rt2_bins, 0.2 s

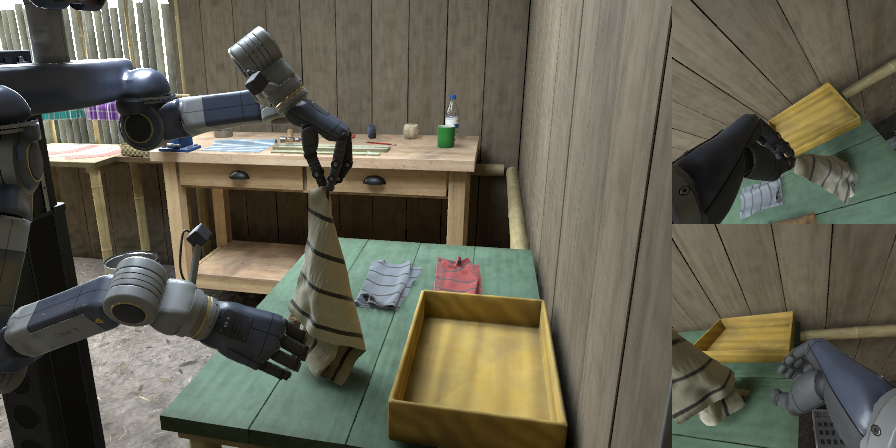R 538 -212 153, 14 71 -69, 98 -19 1, 24, tips 15 27 124, 21 66 125, 4 66 125, -13 67 122, -28 69 109. L 555 -17 354, 0 0 -100, -99 -11 -1, 0, tips 15 -39 125, 22 -52 126, 4 -50 125, -12 -47 122, -28 -49 110. Base. Camera 816 -923 580, -25 92 -30, 97 26 -2

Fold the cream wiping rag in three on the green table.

0 120 134 133 131 127 107 192 128 128 128 128 128 128 128 128 128 128 128 128 128 128 128 130 128 130 128 128 144 255 128 128 128 128 128 128 128 128 128 128 128 128 128 128 128 128 128 128
